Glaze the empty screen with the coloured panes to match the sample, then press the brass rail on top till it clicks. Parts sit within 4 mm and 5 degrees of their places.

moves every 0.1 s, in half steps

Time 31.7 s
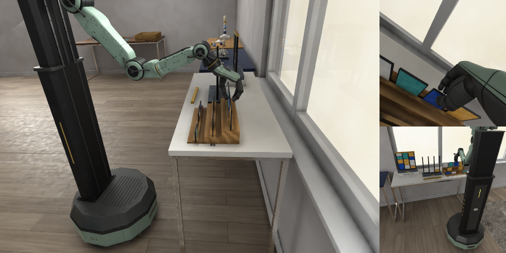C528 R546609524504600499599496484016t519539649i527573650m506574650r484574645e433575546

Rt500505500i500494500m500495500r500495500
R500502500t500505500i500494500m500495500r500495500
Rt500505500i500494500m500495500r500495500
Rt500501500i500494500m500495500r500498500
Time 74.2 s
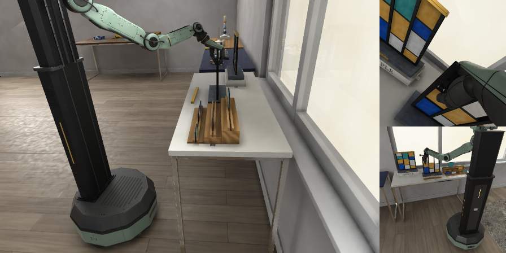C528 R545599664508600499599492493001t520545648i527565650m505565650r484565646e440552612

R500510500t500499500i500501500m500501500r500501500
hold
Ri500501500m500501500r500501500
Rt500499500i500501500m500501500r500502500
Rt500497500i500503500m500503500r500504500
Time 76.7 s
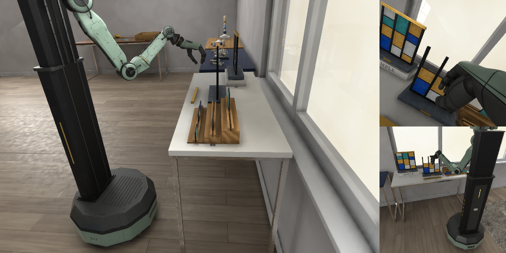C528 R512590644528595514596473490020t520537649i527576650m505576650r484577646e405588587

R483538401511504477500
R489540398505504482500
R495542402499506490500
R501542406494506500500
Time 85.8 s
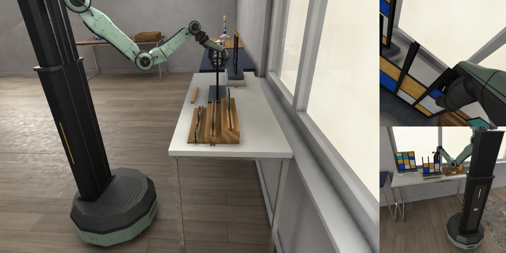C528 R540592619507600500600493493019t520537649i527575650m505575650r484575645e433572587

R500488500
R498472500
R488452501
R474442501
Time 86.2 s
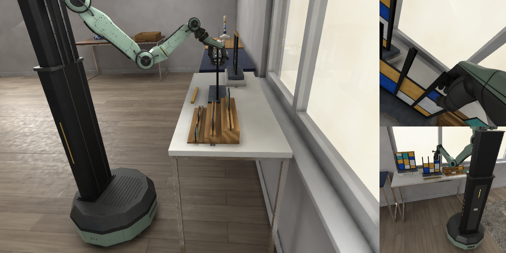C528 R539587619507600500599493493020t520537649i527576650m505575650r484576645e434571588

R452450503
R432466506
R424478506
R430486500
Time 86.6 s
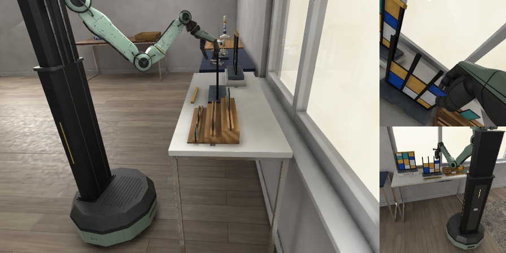C528 R526578620508600501599493493020t520537649i527576650m505575650r484576645e429575589

R447498483500500500500
R464512458502500498500
R472526429505500490500
R473536411507500480500
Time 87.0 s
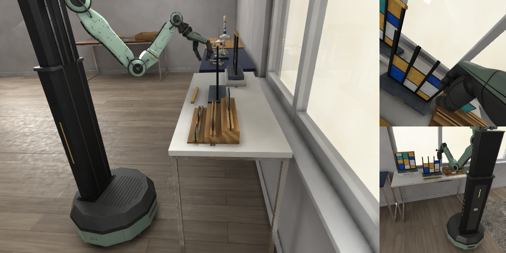C528 R517580612512599503599488493020t520537649i527576650m505575650r484576645e420582583

R473538405507502472500
R475538409504502470500
R479540409502502468500
R481542405500504468500
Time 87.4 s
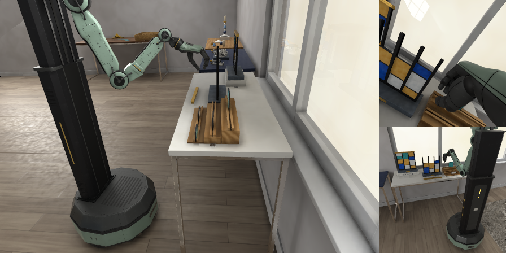C528 R513588591534594506594467491020t520537649i527576650m505575650r484576645e397593569

R481544403499504474500
R483542401495506482500
R487542403493506490500
R489542404492506496500
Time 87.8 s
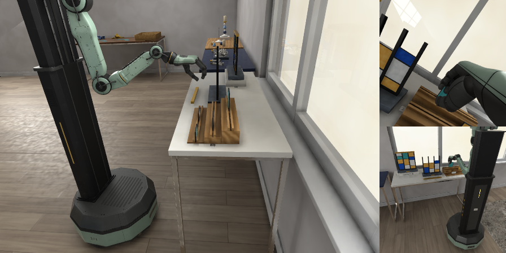C528 R510596570547588503588454489020t520537649i527576650m505575650r484576645e378596563

R489542404492506500500
R489542404492506500500
R489540402490506505500
R489540402491506511500
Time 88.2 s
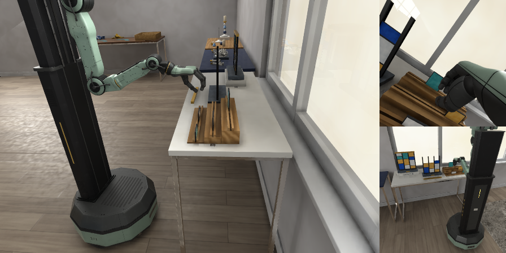C528 R508605551547588497588453488020t520537649i527576650m505575650r484576645e374597562

R493540404495506518500
R495540406499506528500
R497538406502504534500
R495538408504502536500
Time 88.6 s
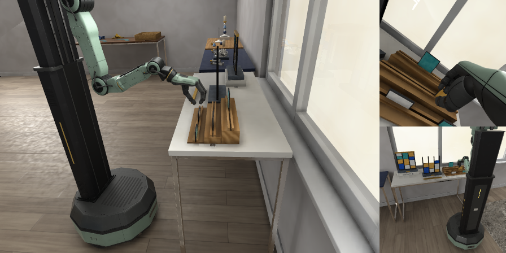C528 R506615527528596494595471486020t520537649i527576650m505575650r484576645e383596558

R495540410506502534500
R495542412506502530500
R496540424505502522500
R495534442505502514500
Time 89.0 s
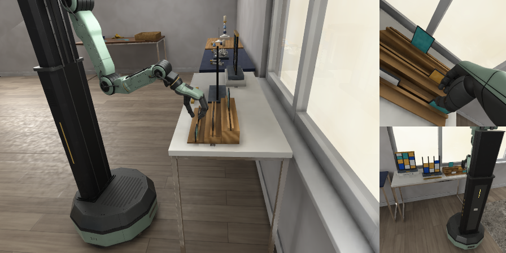C528 R504624508507600499598493484020t520537649i527576650m505575650r484576645e397593549

R496528464
R497520480498500502500
R498510492
R500502498
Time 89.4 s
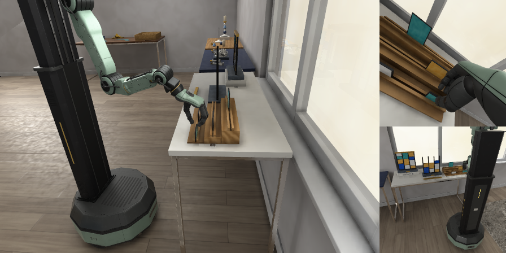C528 R503629503504600499599496484020t520537649i527576650m505575650r484576645e398592547

R500502500500500500500
hold
hold
R502508500
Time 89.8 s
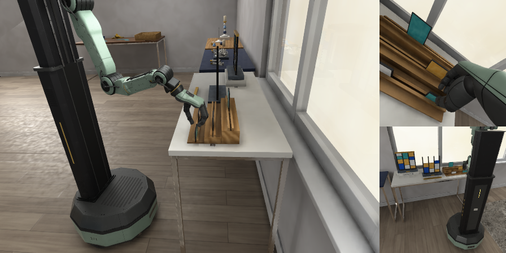C528 R503629503504600499599496484020t520537649i527576650m505575650r484576645e398592547

R502518500
R502528500
R502534500t500503500i500497500m500498500r500499500
R500530500t500506500i500494500m500495500r500496500
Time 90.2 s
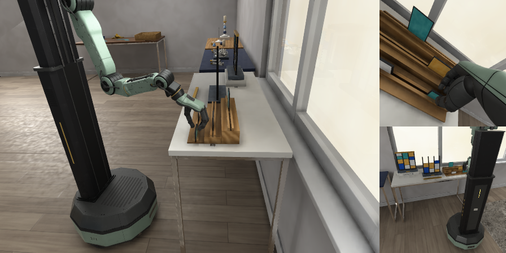C528 R503635503503600499599497484019t520537649i527575650m505575650r484576645e398592547

R500518500i500494500r500496500
R500508500t500505500i500494500m500495500r500496500
Rt500505500i500494500m500495500r500496500
Rt500505500i500494500m500495500r500496500
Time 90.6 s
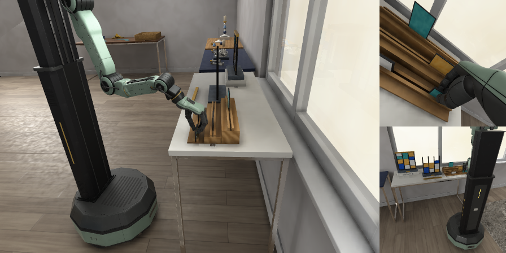C528 R503637503504600499599496484006t520543649i527568650m505569650r484571645e398592547

Rt500500499i500494500m500495500r500496500
Rt500505498i500496498m500499499r500494500
Rt501513495i499494496m500498498r500492500
R500498500t502521493i499492496m500498498r500498499
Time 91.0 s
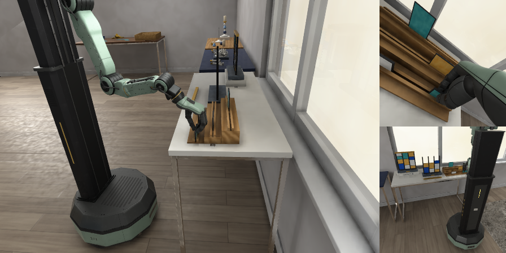C528 R503637503504600499599496484003t519543649i527564650m505566650r484566646e398592547

R500486500m500497498r500496498
R500472502
R503452510i500491496r501496498
R505440524500502496500
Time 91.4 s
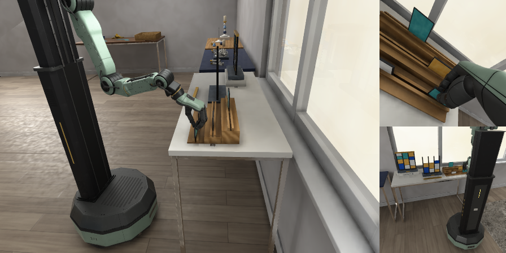C528 R503633503504600499599496484001t519545648i527565650m505566649r483566646e398592547

R507440552495500490500i499489496
R508448578493500482500t501517494r500499500
R511452592493500472500
R509454594492500466500
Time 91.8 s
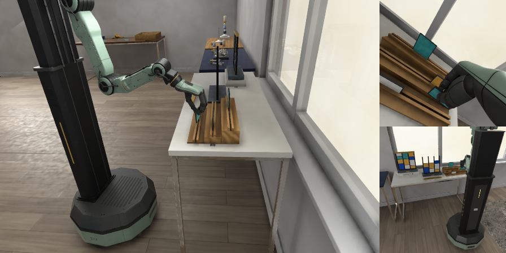C528 R506621516514599495598485484001t520546648i526566650m505566649r484565645e391595554

R509456594494498464500
R509458594498498464500
R509458594502498468500
R511458596505496476500i500488495r500498499
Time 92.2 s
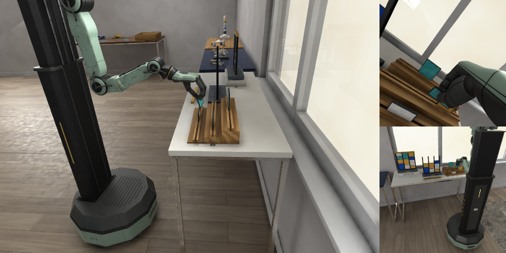C528 R509609539542591492589458485001t520546648i526566651m505566649r484565645e377597561

R513456597507496486500
R513454597510496493500
R513452597510494497500
R511452598510494499500
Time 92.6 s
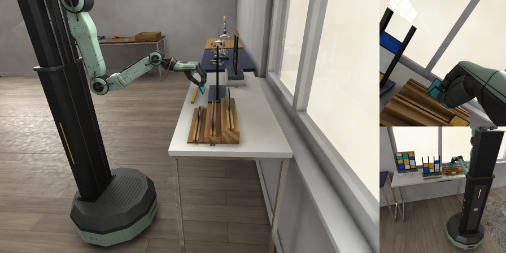C528 R512599561548588499587452486001t520546648i527566650m505566649r484565645e378597563

R509452596510496499500
R509450596510496499500
R509450596508494502500
R509450596508494502500
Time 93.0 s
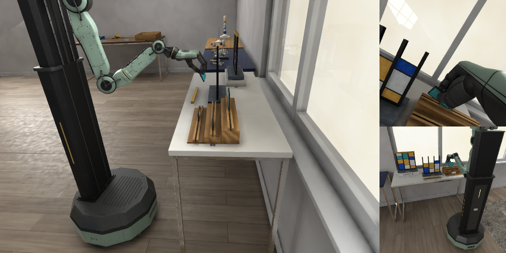C528 R514588582548588506587453485001t520546648i527566650m505566649r484565645e386596565

R509452596510496501500
R511450596510496499500
R513450595508496500500
R517452595508496502500
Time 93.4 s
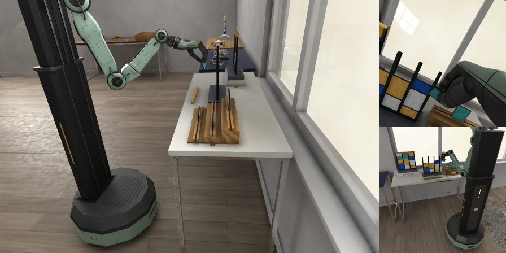C528 R516577604548587513588454484001t520546648i527566650m505566649r484565645e397593572

R523454595508496502500
R527454595506496502500
R533454594504496506500t500516494m500498499
R539456592501496512500
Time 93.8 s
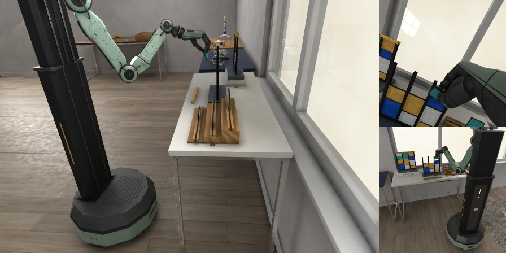C528 R522567625545588518589457484001t520546648i527566650m505566649r484565645e411586584

R542462584495496520500
R542468574491498524500
R542470568489500527500
R541472566487500527500
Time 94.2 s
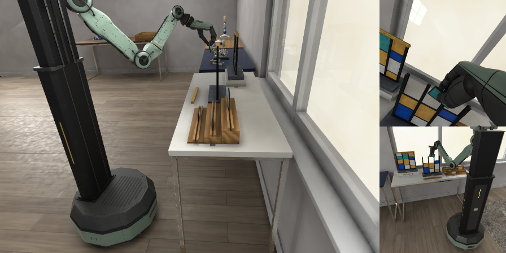C528 R531561642528595513596473487001t520546648i527566650m505566649r484565645e429571599

R539474562487500525500
R537478556489500521500
R535482550491500517500
R535484548491500515500
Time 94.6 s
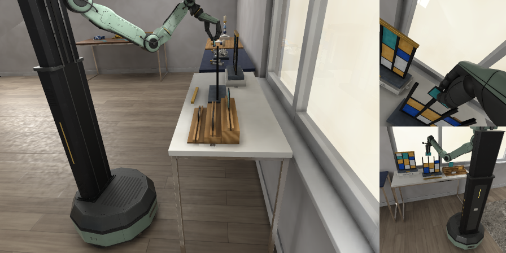C528 R538556655512599503599489489001t520546648i527566650m505566649r484565645e442551611

R535490548493500512500
R535498548496500508500
R526508535
R513516515
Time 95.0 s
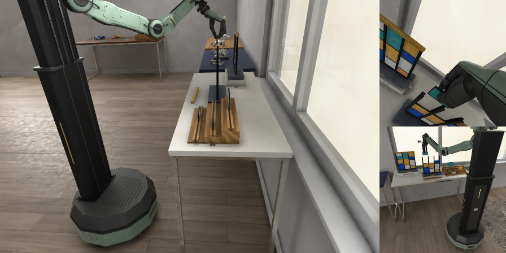C528 R544555664504600499599496489001t520546648i527566650m505566649r484565645e448534618

R504516502t499516494r501497499
hold
R500500498
hold
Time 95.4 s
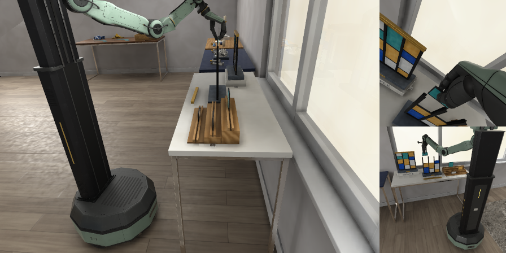C528 R545557665505600500599495489001t520546648i527566650m505566649r484565645e448535617

hold
R498504498500496500500
R498508498500494498500
R498510498500492498500
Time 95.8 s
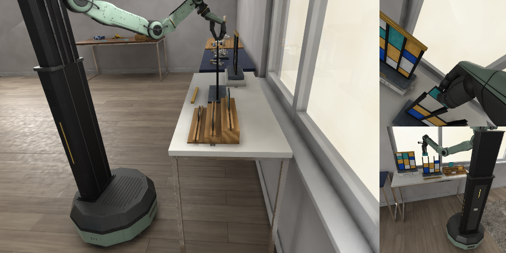C528 R545559665505600500599495492001t520546648i527566650m505566649r484565645e447537617

R498512498498492498500
R498518498
R498522500
R500526500
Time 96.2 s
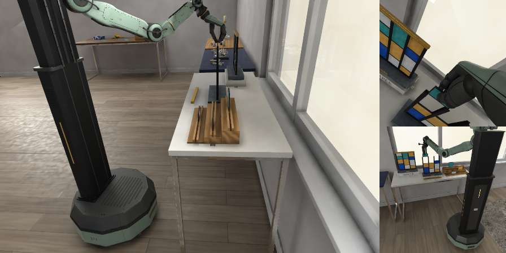C528 R545562665506600499600494495001t520546648i527566650m505566649r484565645e446540616

R500536498i500488495m500499500
R500556498502502500500
R500574500
R500578500
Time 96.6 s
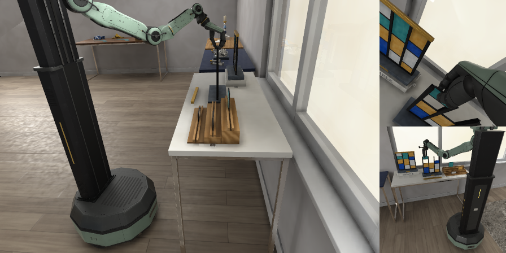C528 R545572664506600500600494494001t520546648i528566650m505566649r484565645e444545614

R500568500
R500550498
R500532498t499512496i499491497
R500518500t500504499i500497499m500499500r500499500
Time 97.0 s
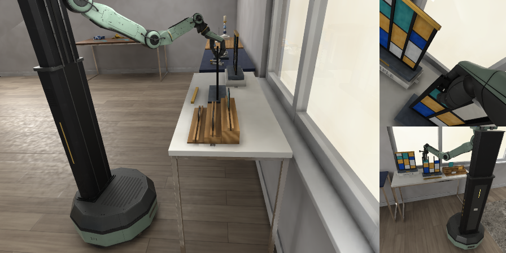C528 R545586664506600500600494494001t520546648i528566650m505566649r484565645e442549613

R500512500500502500500t500499500i500501500m500501500r500501500
hold
Ri500501500m500502500r500501500
Rt500499500i500501500r500501500
